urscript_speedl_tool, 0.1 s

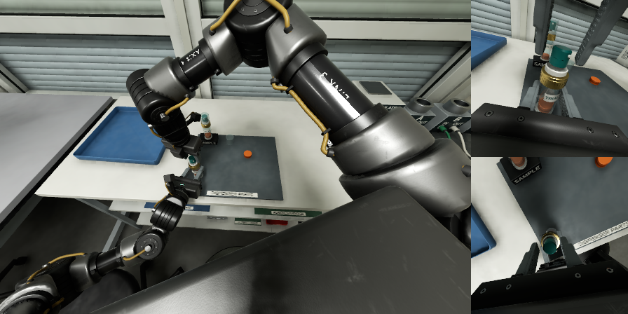R -159 457 345, 5 99 16, 96 0 -29, 43. L -158 530 345, 23 21 95, 97 -1 -23, 36. Head -20 53. Camera 1390, 0 80 60, 100 0 0

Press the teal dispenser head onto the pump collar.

speedl(in_tool([0.003, -0.002, -0.053, 0.04, 0.11, -0.32]), a=5) # right
rq_move(156) # right
speedl(in_tool([0.000, 0.000, 0.000, 0.00, 0.00, 0.00]), a=5) # left
rq_move(252) # left
set_head([0.00, 0.00])
